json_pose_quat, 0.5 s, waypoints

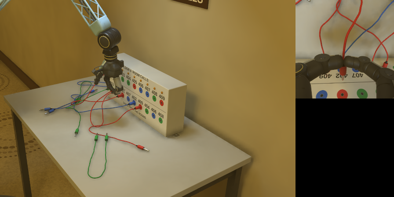R 690 -101 165, 8 8 -99, -16 98 7, 0, tips 0 -15 157, 30 118 162, 0 8 160, -30 118 162. Base. Camera 137 -1589 888, 40 81 -43, 90 -43 3
{"arm": {"position": [0.690, -0.101, 0.165], "rotation": [0.045, -0.081, 0.995, 0.038], "gripper": 0.000, "thumb": [0.000, -0.015, 0.157], "index": [0.030, 0.118, 0.162], "middle": [0.000, 0.008, 0.160], "ring": [-0.030, 0.118, 0.162]}, "base": [0.000, 0.000, 0.000]}

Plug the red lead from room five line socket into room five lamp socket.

{"arm": {"position": [0.694, -0.099, 0.161], "rotation": [0.119, -0.080, 0.989, 0.044], "thumb": [0.000, -0.007, 0.153], "middle": [0.000, -0.006, 0.151]}}
